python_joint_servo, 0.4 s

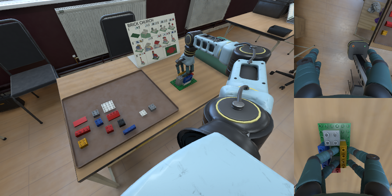R joints 73 85 -84 61 94 -78 -14, 393 -658 64, 3 -1 -100, 98 -18 3, 20, tips 19 -17 129, 19 19 130, -19 18 130, -19 -17 130. L joints 142 71 -116 107 -67 108 -54, 397 337 315, 0 0 -100, 0 -100 0, 112, tips 19 66 131, 19 -66 131, -19 -66 131, -19 66 131. Torso joints 660. Head -44 50. Camera 108 -55 556, 46 -45 -77, -70 -72 0
right.servo_j([1.280, 1.475, -1.460, 1.063, 1.632, -1.370, -0.239])
right.gripper.move(0.020)
right.move_thumb(0.019, -0.017, 0.129)
right.move_index(0.019, 0.019, 0.130)
right.move_middle(-0.019, 0.018, 0.130)
right.move_ring(-0.019, -0.017, 0.130)
left.servo_j([2.483, 1.237, -2.021, 1.873, -1.173, 1.887, -0.936])
left.gripper.move(0.112)
left.move_thumb(0.019, 0.066, 0.131)
left.move_index(0.019, -0.066, 0.131)
left.move_middle(-0.019, -0.066, 0.131)
left.move_ring(-0.019, 0.066, 0.131)
torso.move(0.660)
head.move(-0.769, 0.873)

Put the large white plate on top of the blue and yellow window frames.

right.servo_j([1.296, 1.482, -1.446, 1.072, 1.620, -1.397, -0.236])
right.gripper.move(0.027)
right.move_thumb(0.019, -0.021, 0.130)
right.move_index(0.019, 0.022, 0.131)
right.move_middle(-0.019, 0.022, 0.131)
right.move_ring(-0.019, -0.022, 0.131)
left.servo_j([2.483, 1.238, -2.021, 1.875, -1.173, 1.887, -0.936])
